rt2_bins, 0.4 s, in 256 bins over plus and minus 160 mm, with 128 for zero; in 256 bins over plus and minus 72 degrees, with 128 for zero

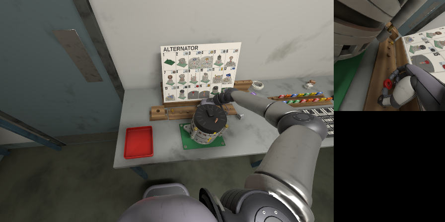R 535 -274 6, 0 0 -100, 49 87 0, 14, tips 14 21 91, 14 57 92, 5 36 62, -8 34 55. Base. Head -6 54. Camera 123 -9 616, 58 -6 -81, -10 -100 0

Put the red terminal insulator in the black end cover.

0 128 128 128 128 128 128 228 128 129 128 128 124 128 128 128 128 128 128 128 128 128 128 128 128
